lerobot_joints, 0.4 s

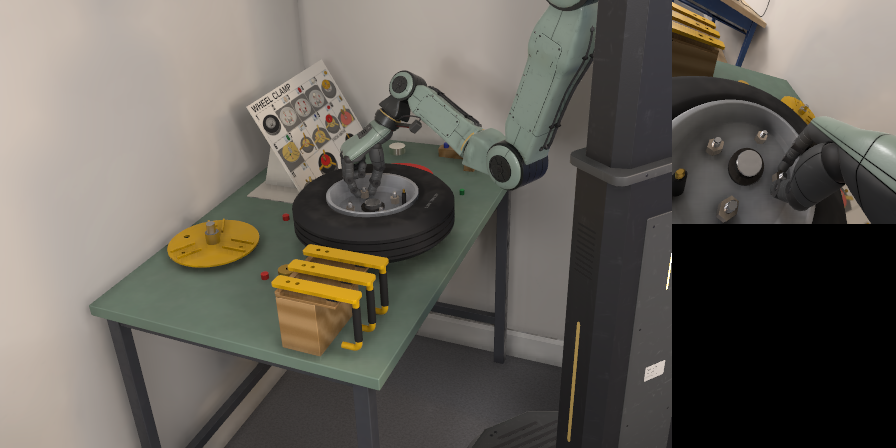R joints -11 13 98 33 -92 -58, 542 216 849, 0 0 -100, 25 97 0, 5, tips 20 39 149, 22 73 150, 8 54 84, -13 50 74. Torso joints 669. Base. Camera -956 907 1647, 82 -33 -47, -42 -91 -8
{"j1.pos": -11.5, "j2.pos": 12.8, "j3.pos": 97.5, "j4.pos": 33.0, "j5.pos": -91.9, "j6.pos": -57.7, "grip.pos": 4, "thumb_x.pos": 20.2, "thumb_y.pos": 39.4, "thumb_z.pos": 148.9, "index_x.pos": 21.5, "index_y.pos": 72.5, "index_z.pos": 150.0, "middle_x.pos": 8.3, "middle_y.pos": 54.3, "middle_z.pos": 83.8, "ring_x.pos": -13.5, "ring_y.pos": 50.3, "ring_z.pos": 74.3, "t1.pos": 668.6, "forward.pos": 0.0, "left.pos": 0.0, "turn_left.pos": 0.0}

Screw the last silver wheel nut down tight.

{"j1.pos": -11.5, "j2.pos": 12.8, "j3.pos": 97.6, "j4.pos": 32.9, "j5.pos": -91.9, "j6.pos": -57.6, "grip.pos": 10, "thumb_x.pos": 17.4, "thumb_y.pos": 35.6, "thumb_z.pos": 149.1, "index_x.pos": 24.9, "index_y.pos": 76.8, "index_z.pos": 150.2, "middle_x.pos": 8.3, "middle_y.pos": 54.2, "middle_z.pos": 83.4, "ring_x.pos": -13.5, "ring_y.pos": 50.3, "ring_z.pos": 74.4, "t1.pos": 668.6, "forward.pos": 0.0, "left.pos": 0.0, "turn_left.pos": 0.0}
